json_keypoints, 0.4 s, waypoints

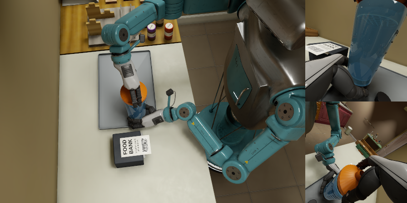R 559 33 231, 0 0 -100, -16 99 0, 89, tips 15 -3 124, 21 102 125, 4 101 125. L 556 34 30, 53 -62 -57, -77 -63 -3, 66, tips 16 -7 124, 22 -87 125, 5 -89 125. Base. Camera 563 512 1119, -7 -43 -90, -99 15 0
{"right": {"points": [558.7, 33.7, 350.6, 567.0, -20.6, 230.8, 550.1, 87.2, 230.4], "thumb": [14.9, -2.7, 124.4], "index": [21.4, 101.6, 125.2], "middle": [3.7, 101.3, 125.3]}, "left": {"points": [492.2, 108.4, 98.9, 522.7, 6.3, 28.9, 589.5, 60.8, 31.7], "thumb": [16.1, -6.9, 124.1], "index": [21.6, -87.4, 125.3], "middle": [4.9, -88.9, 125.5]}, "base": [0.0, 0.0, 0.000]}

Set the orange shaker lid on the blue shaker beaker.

{"right": {"points": [557.9, 33.6, 342.0, 566.2, -12.5, 221.9, 550.2, 80.3, 222.1], "thumb": [17.1, 43.7, 119.5], "index": [19.9, 70.2, 127.2], "middle": [3.8, 85.7, 125.4]}, "left": {"points": [492.2, 108.1, 97.0, 528.0, 10.4, 27.4, 583.5, 55.5, 29.3], "thumb": [19.7, -50.9, 114.1], "index": [20.3, -58.3, 121.3], "middle": [5.1, -73.8, 123.5]}}
